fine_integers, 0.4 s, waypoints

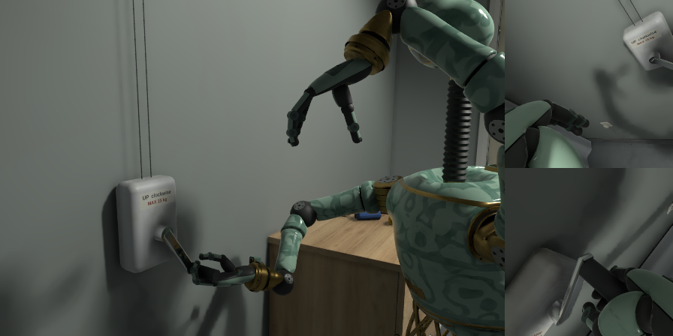R 547 -123 1072, 53 -1 85, 80 34 -49, 5, tips 18 54 94, 19 72 88, 4 72 94. L 384 122 1328, 0 0 -100, -100 0 0, 81, tips 13 10 103, 18 -89 104, 3 -89 105. Camera 595 645 1367, -19 -97 -15, -98 19 0
54736,-12341,107166,-3314,4922,-11900,529,1755,5404,9352,1874,7222,8768,357,7164,9384,38412,12216,132771,-22245,22183,52,8060,1271,1029,10333,1783,-8898,10428,347,-8947,10526

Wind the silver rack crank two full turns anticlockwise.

52106,-15175,114572,-3707,4773,-11809,254,1841,5372,9381,1890,6780,8787,396,7044,9353,38005,11900,132919,-22225,22146,52,8060,1268,1027,10333,1784,-8897,10428,347,-8946,10527
